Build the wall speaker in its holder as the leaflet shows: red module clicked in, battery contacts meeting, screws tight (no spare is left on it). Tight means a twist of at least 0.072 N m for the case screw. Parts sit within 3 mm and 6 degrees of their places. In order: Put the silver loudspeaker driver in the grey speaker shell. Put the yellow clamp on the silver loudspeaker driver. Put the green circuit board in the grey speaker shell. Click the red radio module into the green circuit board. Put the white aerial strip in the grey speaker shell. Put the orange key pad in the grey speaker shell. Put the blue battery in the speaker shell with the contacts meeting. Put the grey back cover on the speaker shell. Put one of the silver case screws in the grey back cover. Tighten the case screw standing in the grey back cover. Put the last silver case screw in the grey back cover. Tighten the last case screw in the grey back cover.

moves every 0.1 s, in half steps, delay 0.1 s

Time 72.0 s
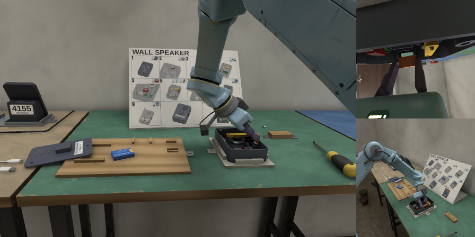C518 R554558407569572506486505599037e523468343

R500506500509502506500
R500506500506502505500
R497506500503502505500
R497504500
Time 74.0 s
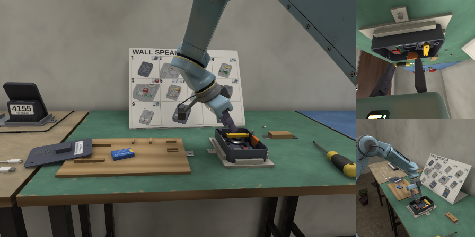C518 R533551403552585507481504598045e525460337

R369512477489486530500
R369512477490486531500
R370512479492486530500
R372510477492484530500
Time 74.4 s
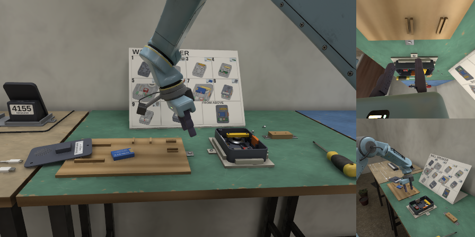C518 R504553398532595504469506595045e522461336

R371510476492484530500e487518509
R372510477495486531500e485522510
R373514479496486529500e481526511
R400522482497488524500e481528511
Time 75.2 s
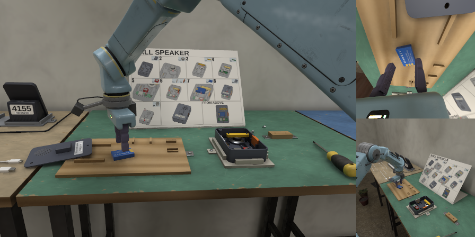C518 R464560390500600500453500588045e515470339

hold
hold
R502508499
R503520498501498502500
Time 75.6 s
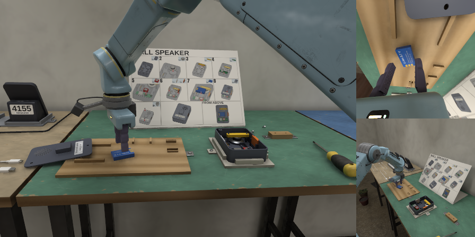C518 R464560390500600500453500588045e515470339

R502524499
R500520497
R500512497
R502508499
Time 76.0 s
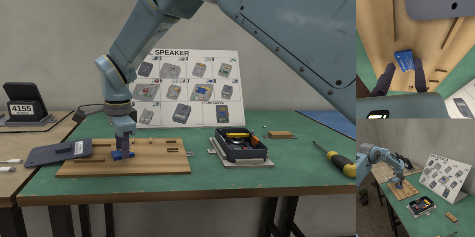C518 R464564389499600500452499588045e515471340

R502504499
hold
hold
R500500500500500500460
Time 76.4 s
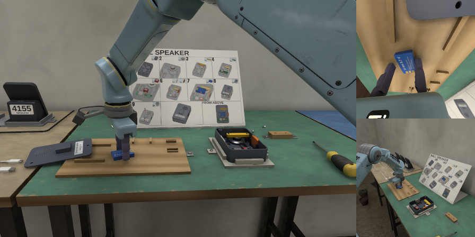C518 R465565389499600500452499588045e514472340

R500500500500500500460
R500500500500500500460
R500500500500500500465
hold
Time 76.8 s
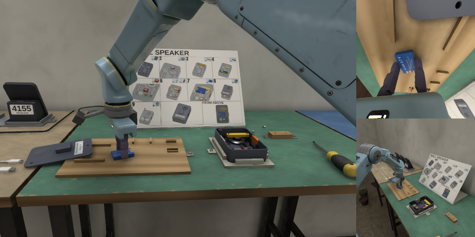C518 R465565389499600500452499588033e514471340

hold
hold
hold
R500468500
R508438501500492500500
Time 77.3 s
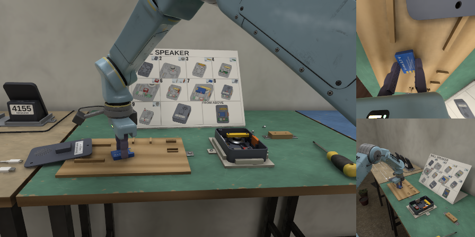C518 R465565389499600500452500588033e514471340

R538438502500462500500
R569458505500432500500
R586476508500416500500
R591488507499408498500
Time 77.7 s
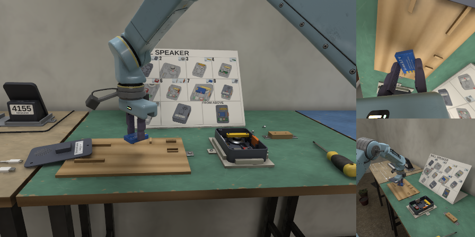C518 R475553390499600501425498566033e523463339

R592496506499406498500e582476516
R592496506500406500500e585478514
R591496507502408499500e582482509
R592498506502406499500
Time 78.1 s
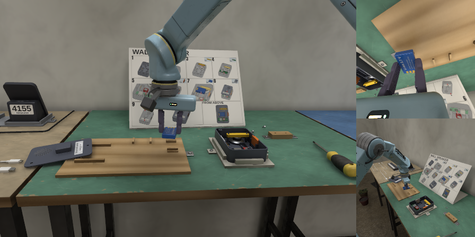C518 R495552392499600500400499500033e541457342

R592496506500408500500
R592496506500408500500
R591496507500408500500
R589496506500408500500
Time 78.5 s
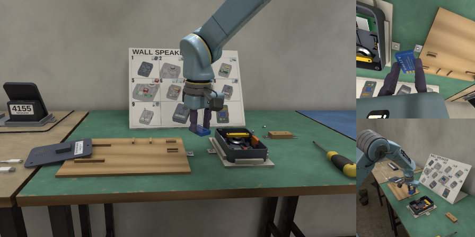C518 R515551394499600500423499436033e558454343

R587496505500412500500
R588498507502412499500
R582508506502416499500e575510499
R572522506501424502500e569518505
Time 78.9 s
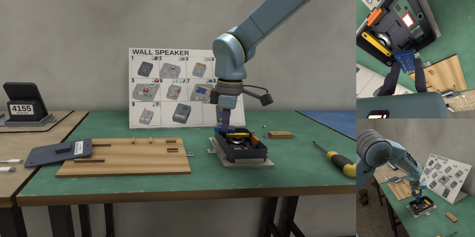C518 R535551396499600501480500402033e575454342

R549538504500450500500e544522513
R521548502500478500500
R504536499
R502514499
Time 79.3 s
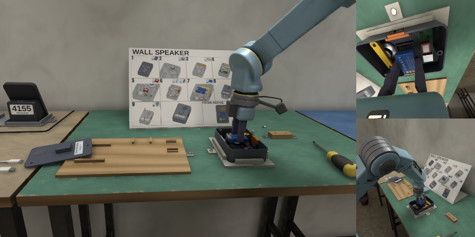C518 R543559397498600500511500401033e585459345

hold
R498500501500500500500
hold
R503502500496498498500
R507506500489498495500
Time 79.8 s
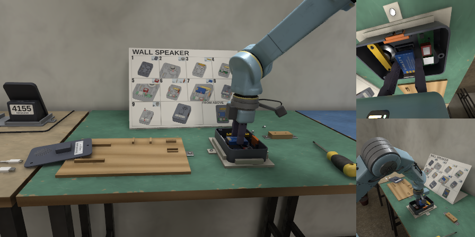C518 R543560397498600500511501401033e585459345

R506506501488498496500
R498504501492500499500
R494504499
R497506500
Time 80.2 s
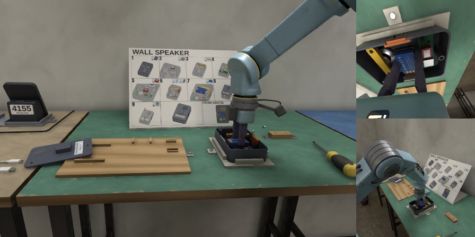C518 R544561397501600493512493401033e585462348

R500504500
R500504503
R501506504502500499500
R501508502507500500500
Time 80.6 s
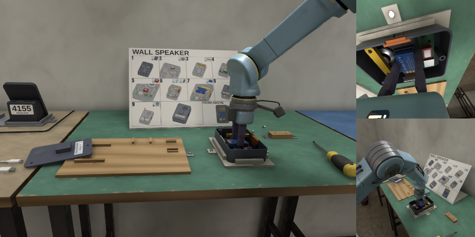C518 R544561397500600493512493401033e584462348

R500512500508500501500
R500516497506498501500
R500516497502498499500
R498498501496500498500
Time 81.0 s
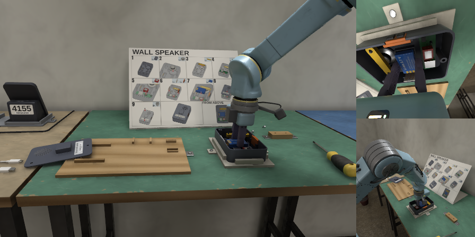C518 R544562397499600500512500401033e585461347

R498496501
hold
hold
hold
hold
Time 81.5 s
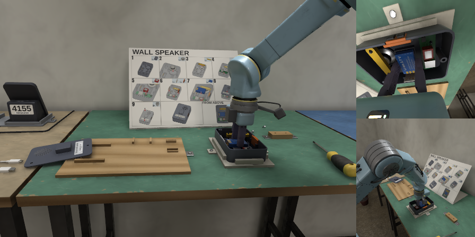C518 R544562397500600498512498401033e584461347

R502490499500498500500
R503482498502498499500
R503486498
R502496499
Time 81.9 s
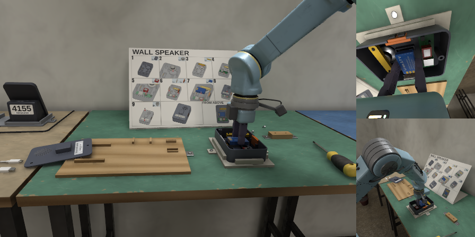C518 R544560397500600499513499401033e584460346

hold
hold
hold
R500504500497500495500
R497506500493500490500
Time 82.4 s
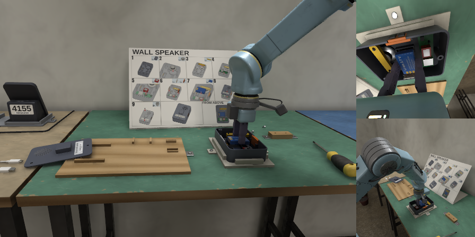C518 R545560397501600498513498401033e585460346

R496508501493500493500
R497506500495502496500
R497508500496500498500
R499512498497500500500
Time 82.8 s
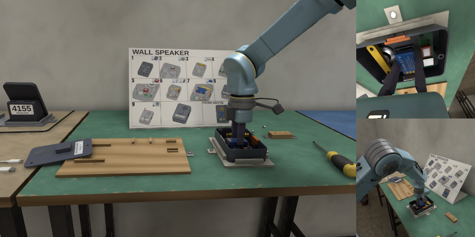C518 R544560397505600494512494401033e582461348

R500500500500500500500
hold
hold
hold
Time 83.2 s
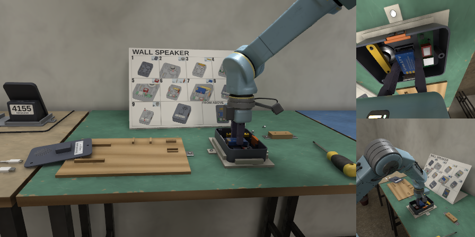C518 R543560397505600494512494401033e581461348

hold
hold
R503498500506500501500
R506494501511502502500
R504494499510502500500
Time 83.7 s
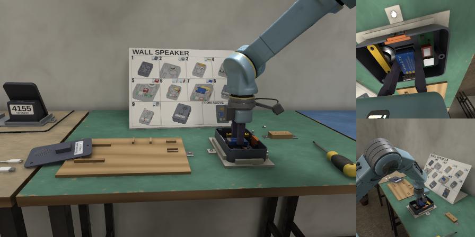C518 R544560397504600497512496401033e582461347

hold
R498500501
hold
R500500500498500501500
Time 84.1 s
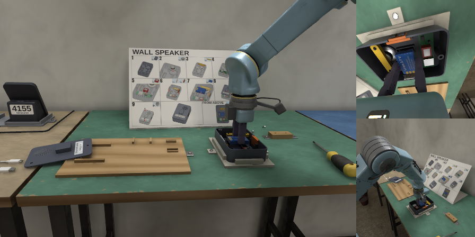C518 R544560397504600500511499401033e582459346

R500504500494500499500
R500508500489500498500
R500508500490500500500
R500504500494500502500
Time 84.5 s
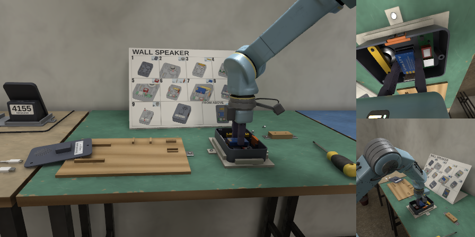C518 R544561397505600494511494401033e581460347

R499502498497500502500
R497504500498500504500
R498504501499500506500
hold
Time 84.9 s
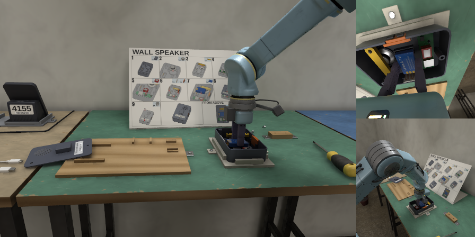C518 R544561397503600492512492401033e582462348

R501502502
R502502503
R502504503505500497500
R500506500511500495500
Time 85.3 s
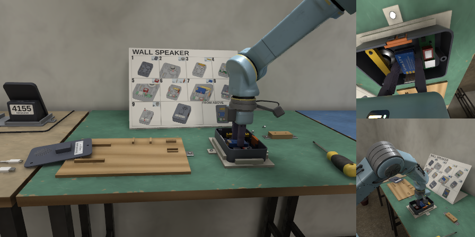C518 R544562397502600492511492401033e583463349

R500508500511500495500
R499510498508500497500
R499508498
hold
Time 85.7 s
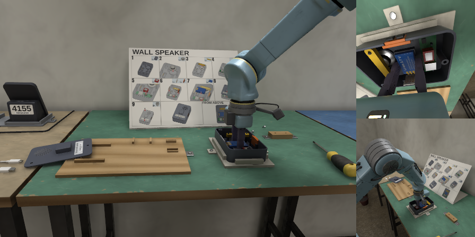C518 R544563397505600500511499401033e581461348

R500504500
hold
R500500500500500500500
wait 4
R500500500500500500510
R500500500500500500506
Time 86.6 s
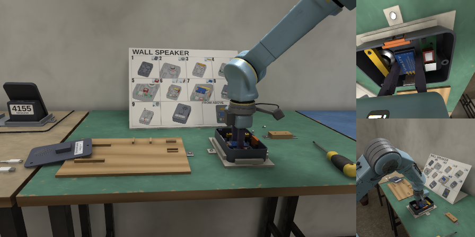C518 R544563397505600500511499401033e581461347

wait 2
R500500500
R500500497
R499482496
R498452497500498500500
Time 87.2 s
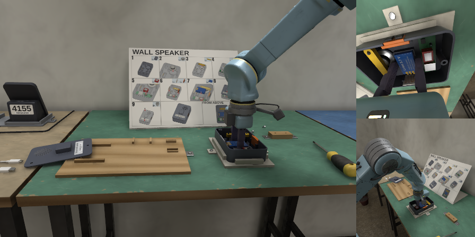C518 R544563397505600500511499401039e581460347

R474438498500488500509
R433444498503468500500
R396464497506452501500
R382484495510444500500
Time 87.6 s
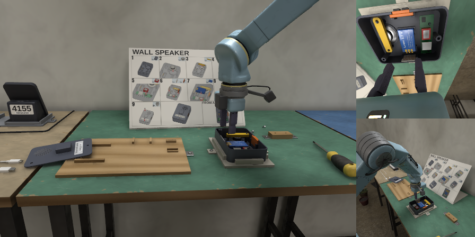C518 R534551396504600503528501404048e578455343

R377496496510442500500
R373498496509442499500e440520522
R374500495509442496500e434524521
R374500495511440495500e427524517
